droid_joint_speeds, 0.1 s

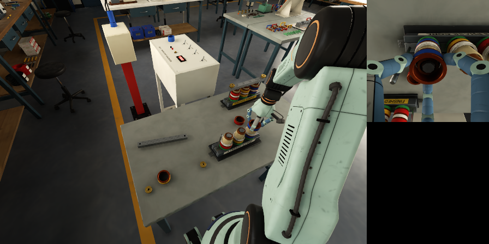R joints 45 26 105 8 44 -110, 330 -340 136, 0 1 -100, 50 86 1, 52, tips 0 -34 146, 30 17 146, -29 16 146. Torso joints 282. Base. Camera 43 178 709, 59 -27 -76, -42 -91 0

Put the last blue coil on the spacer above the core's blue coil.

[-0.01, 0.15, 0.04, 0.03, -0.19, -0.02, 0.73, 0.000, 0.000, 0.000, 0.000, 0.000, 0.000, 0.000, 0.000, 0.000, 0.000, 0.000, 0.000, 0.00]
